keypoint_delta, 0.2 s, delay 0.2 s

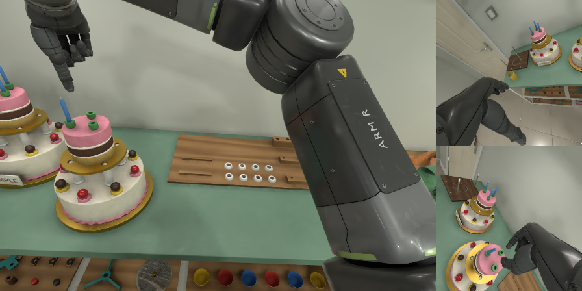R -263 157 382, 0 100 0, -53 0 85, 9, tips 15 30 125, 15 64 125, 6 43 74, -10 39 65, -21 38 58. L -530 120 24, 0 100 0, 57 0 -82, 96, tips 15 12 123, 21 -106 124, 4 -106 125, -13 -107 122, -28 -104 102. Base. Head -35 30. Camera 475, 5 59 80, 100 -8 0

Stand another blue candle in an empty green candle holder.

R610532536497500495501500507t500500500i500500500m500500500r500501501l500501501 L502499501499501500499501500 B500500500
